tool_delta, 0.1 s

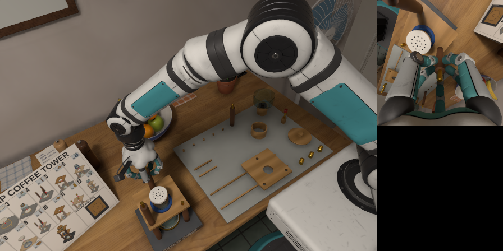R -208 693 452, 0 100 0, -23 0 97, 24, tips 0 -21 145, 19 -6 146, 12 16 145, -11 16 146, -18 -6 146. Base. Camera 949, -8 73 68, 99 10 0

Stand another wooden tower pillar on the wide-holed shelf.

R500500500500500500505t500498500i503499500m502502500r499502500l498499500 B500500500
